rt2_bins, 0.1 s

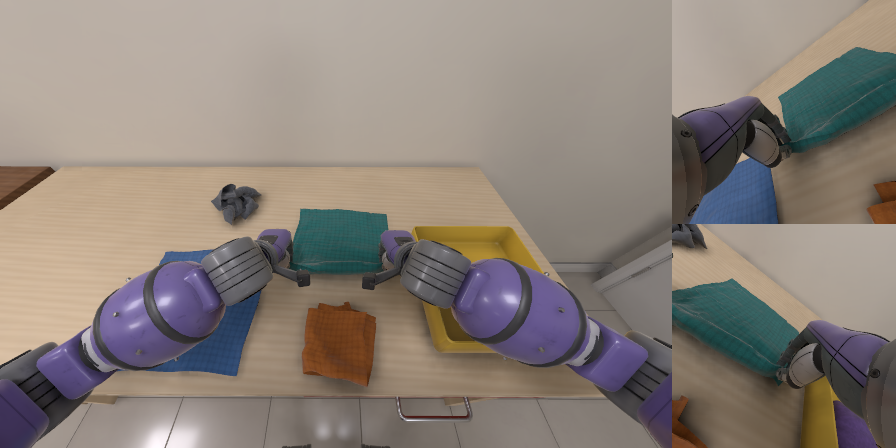R 446 -113 850, 11 0 -99, 99 0 11, 0, tips 16 44 122, 21 58 125, 4 55 124, -12 53 121. L 449 114 850, 11 0 -99, -99 -1 -11, 0, tips 15 -43 121, 20 -58 124, 4 -57 124, -12 -55 122. Base. Head 0 48. Camera 171 0 1292, 67 0 -74, 0 -100 0

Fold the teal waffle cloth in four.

0 122 128 128 128 126 128 255 128 128 128 128 127 128 128 128 128 128 128 128 121 128 128 128 127 128 255 128 128 128 128 128 128 128 128 128 128 128 128 128 128 128 128 128
